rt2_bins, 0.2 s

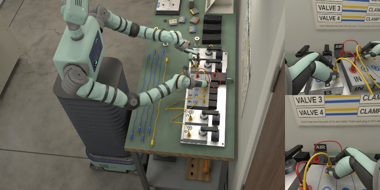R 647 59 75, 21 68 -70, 96 -29 0, 2, tips 13 29 104, 13 49 106, 6 38 53. L 582 179 74, 17 -68 -71, -97 -24 0, 1, tips 14 -31 104, 13 -52 105, 6 -37 53. Base. Camera 687 -1132 1615, -20 56 -80, 98 16 -13

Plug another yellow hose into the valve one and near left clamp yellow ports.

0 128 128 128 128 128 128 255 128 128 128 128 128 128 128 128 128 128 128 128 128 128 128 255 128 124 126 129 132 126 128 128 128 128 128 128
